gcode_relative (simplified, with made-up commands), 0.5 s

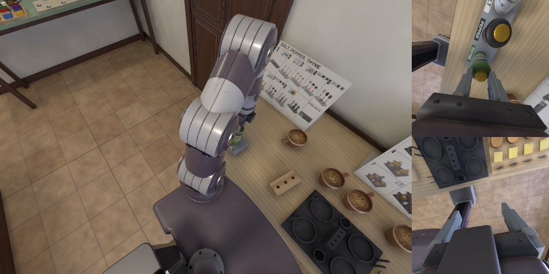R 240 -332 1173, 0 -1 -100, 0 -100 1, 94. L 352 326 1039, 1 0 -100, 97 24 1, 36. Base. Head 55 60. Camera -21 55 1692, 29 41 -87, 82 -57 0

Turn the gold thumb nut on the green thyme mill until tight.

T2 G91 G1 X0.4 Y-0.1 Z0.9 A-0.7 B0.2 C59.5 S36.2
